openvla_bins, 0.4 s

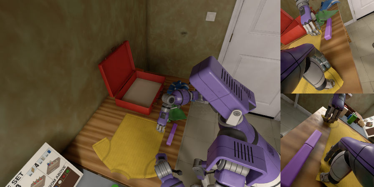R 164 249 1193, 3 74 68, -44 62 -65, 32, tips 15 22 124, 21 69 125, 4 69 125, -12 68 122. L 133 431 996, 3 73 68, -2 68 -73, 32, tips 15 -22 124, 21 -69 125, 4 -70 125, -12 -68 122. Base. Camera 1009, -3 -74 -67

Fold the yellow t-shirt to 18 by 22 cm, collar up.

127 130 126 128 128 128 50 128 131 129 128 124 128 128 123 128 128 123 128 128 128 128 128 128 128 51 128 124 128 128 132 128 128 133 128 128 133 128 128 128 128
